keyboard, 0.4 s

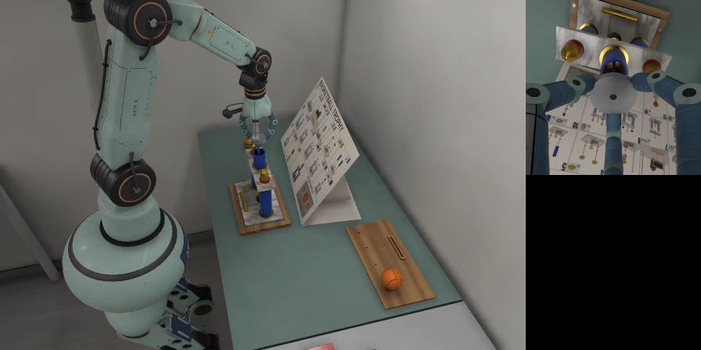R -46 719 981, 0 100 0, 6 0 100, 42, tips 0 -29 146, 25 14 146, -25 15 146. Base. Camera 1010, -3 66 75, 100 4 0

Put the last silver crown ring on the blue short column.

> f8 x15
